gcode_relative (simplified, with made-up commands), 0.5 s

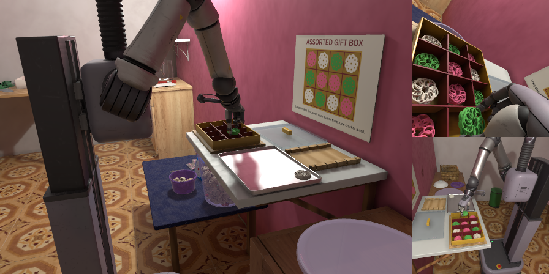R 405 88 61, 0 0 -100, 66 75 0, 25, tips 13 12 105, 13 64 105, 5 36 57, -8 34 52. Base. Camera 102 -879 382, 20 93 -32, 97 -22 -4

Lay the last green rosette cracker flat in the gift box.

G91 G1 X-0.2 Y0.1 Z-20.5 A0.2 B-0.4 C-0.6 S10.4
